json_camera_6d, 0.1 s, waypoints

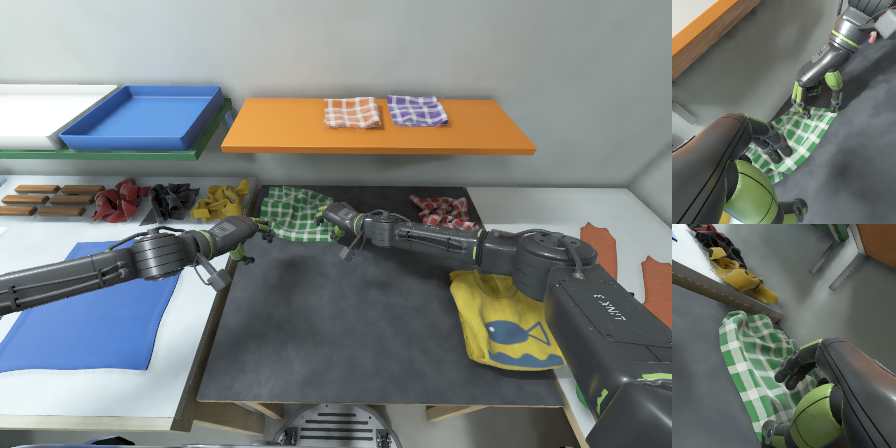R -28 14 760, -33 35 88, -65 -76 6, 41, tips 15 19 124, 24 74 125, 6 74 125, -10 40 66, -21 39 60. L -183 58 612, 16 43 89, -51 81 -30, 46, tips 15 -17 124, 24 -77 125, 6 -77 125, -10 -40 66, -22 -39 60. Base. Camera 610, 0 -66 -75
{"right": {"position": [-0.028, 0.014, 0.760], "rotation": [-0.685, 0.552, -0.476, -0.652, -0.756, 0.062], "gripper": 0.041, "thumb": [0.015, 0.019, 0.124], "index": [0.024, 0.074, 0.125], "middle": [0.006, 0.074, 0.125], "ring": [-0.010, 0.040, 0.066], "little": [-0.021, 0.039, 0.060]}, "left": {"position": [-0.183, 0.058, 0.612], "rotation": [0.844, 0.406, -0.351, -0.512, 0.806, -0.298], "gripper": 0.046, "thumb": [0.015, -0.017, 0.124], "index": [0.024, -0.077, 0.125], "middle": [0.006, -0.077, 0.125], "ring": [-0.010, -0.040, 0.066], "little": [-0.022, -0.039, 0.060]}, "base": [0.000, 0.000, 0.000]}

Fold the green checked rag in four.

{"right": {"position": [-0.013, 0.027, 0.756], "rotation": [-0.664, 0.562, -0.493, -0.661, -0.750, 0.036], "gripper": 0.049, "thumb": [0.014, 0.010, 0.124], "index": [0.024, 0.075, 0.125], "middle": [0.006, 0.075, 0.125], "ring": [-0.010, 0.040, 0.067], "little": [-0.021, 0.039, 0.059]}, "left": {"position": [-0.183, 0.057, 0.612], "rotation": [0.845, 0.409, -0.345, -0.512, 0.804, -0.302], "gripper": 0.046, "thumb": [0.015, -0.016, 0.124], "index": [0.024, -0.078, 0.125], "middle": [0.006, -0.077, 0.125], "ring": [-0.010, -0.040, 0.066], "little": [-0.021, -0.039, 0.060]}, "base": [0.000, 0.000, 0.000]}
